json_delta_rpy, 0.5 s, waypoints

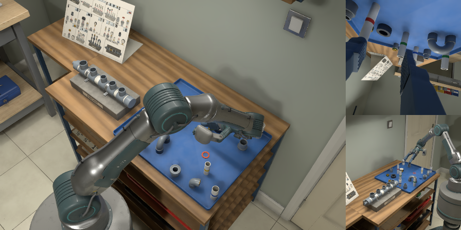R 585 -86 151, 6 77 -64, -100 7 0, 59. Base. Camera -132 -513 1209, 49 40 -78, 65 -76 1

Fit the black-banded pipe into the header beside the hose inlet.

{"arm": {"position": {"x": -0.6, "y": 2.0, "z": 0.4}, "rotation": {"roll": -0.1, "pitch": 0.0, "yaw": 0.0}}, "base": {"forward": 10.0, "left": -25.7, "turn_left": -0.4}}
